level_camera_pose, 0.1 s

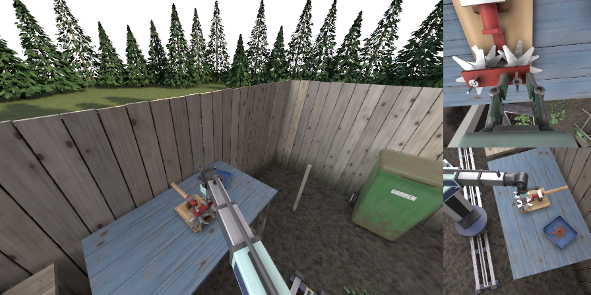R -76 705 619, 0 100 0, 73 0 69, 36. Base. Camera 840, 0 48 88, 100 0 0
R481676405500600500573500569036 B500500500

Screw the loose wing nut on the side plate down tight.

R481675405500600500572500569036
